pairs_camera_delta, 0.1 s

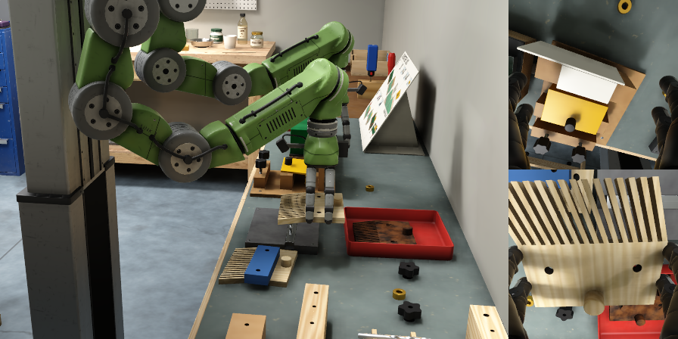R 133 70 1355, -1 95 31, 9 -31 95, 126, tips 18 -75 145, 18 75 145, -18 75 145, -18 -75 145. L 205 -90 1753, -1 95 32, 20 32 -93, 126, tips 18 74 147, 18 -74 147, -18 -74 147, -18 74 147. Base. Camera 620, 1 -95 -32

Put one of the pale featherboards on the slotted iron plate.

R: position x=-17 y=-14 z=+40 rotation rx=+0.4 ry=+0.5 rz=+0.2 grip=-7 thumb thumb_x=+0 thumb_y=+30 thumb_z=+5 index index_x=+0 index_y=-48 index_z=+5 middle middle_x=+0 middle_y=-48 middle_z=+6 ring ring_x=+0 ring_y=+48 ring_z=+5 | L: position x=+0 y=+0 z=+0 | base forward=+0 left=+0 turn_left=+0.0
